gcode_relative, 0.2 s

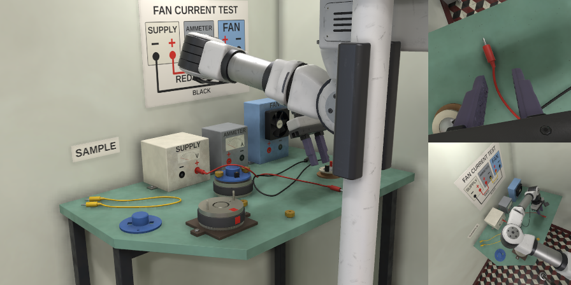R 545 -276 79, -42 3 -91, 8 100 0, 30. Base. Camera -249 675 435, 77 -59 -24, -61 -79 -3

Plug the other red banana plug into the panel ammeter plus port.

G91 G1 X-15.5 Y-3.8 Z-14.4 A-0.2 B-0.4 C7.5 S30.5
